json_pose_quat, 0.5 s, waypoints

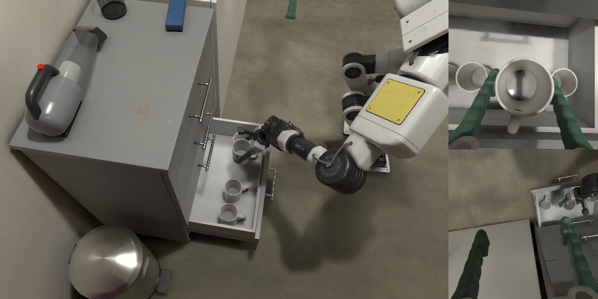R 521 19 826, -2 0 -100, 0 100 0, 124. L 627 300 303, 48 -4 -87, -9 -100 0, 79. Camera 567 977 1521, 9 -48 -87, -98 -17 -1
{"right": {"position": [0.521, 0.019, 0.826], "rotation": [0.011, -0.002, -1.000, -0.002], "gripper": 0.124}, "left": {"position": [0.627, 0.300, 0.303], "rotation": [0.012, 0.967, -0.041, 0.251], "gripper": 0.079}}

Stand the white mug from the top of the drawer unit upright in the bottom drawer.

{"right": {"position": [0.521, 0.019, 0.825], "rotation": [0.012, -0.002, -1.000, -0.001]}, "left": {"position": [0.644, 0.300, 0.218], "rotation": [0.001, 0.968, -0.013, 0.252], "gripper": 0.070}}
